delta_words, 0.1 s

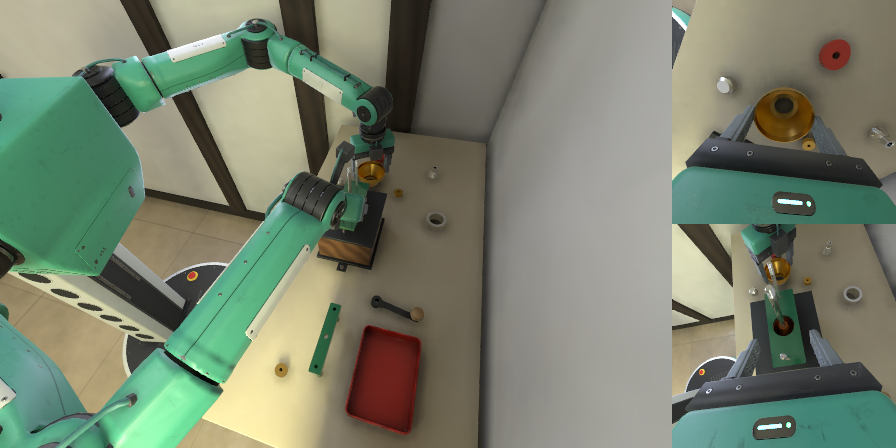R -13 491 419, 20 77 61, 95 0 -30, 74. L 63 624 660, 0 100 0, 98 0 21, 83. Base. Camera 1474, -5 80 60, 100 6 0

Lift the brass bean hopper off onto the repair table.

R down 2 L down 1 tipaway 0 close 10
